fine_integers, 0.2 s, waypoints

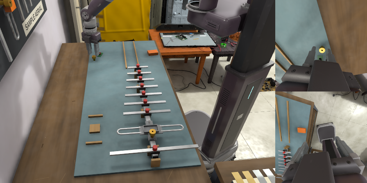R 345 67 260, 0 0 -100, 0 -100 0, 94. L 446 569 63, -2 0 -100, 82 57 -2, 37. Base. Camera -612 948 667, 65 -42 -63, -53 -85 2
34477,6725,25960,31400,2,-22,9400,44624,56943,6328,-14532,-27707,180,3747,0,0,0

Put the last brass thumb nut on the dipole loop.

34435,6732,25967,31392,1,-21,9400,45236,57010,5959,-14568,-27776,49,3747,-8,0,-2
